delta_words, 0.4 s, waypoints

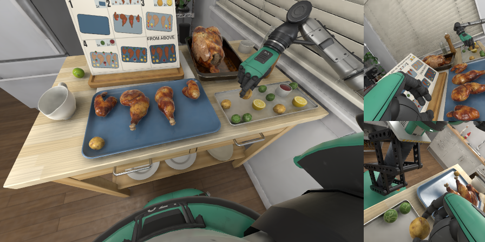R 244 312 354, 1 100 0, -80 1 -60, 23, tips 15 20 124, 16 72 126, 6 44 64, -10 41 57, -22 41 52. L -452 133 312, 42 90 10, -68 39 -62, 14, tips 15 -32 124, 24 -62 125, 6 -61 125, -10 -40 66, -22 -39 60. Base. Head -14 49. Camera 413, 2 82 57, 100 -2 0

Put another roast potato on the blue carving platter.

R left 89 up 2 near 50 ccw 11 close 14t501518496i502483496m500501499r499503498l500501499 L left 1 open 1t500501500i500500500m500500500r500500500l500500500 B500500500
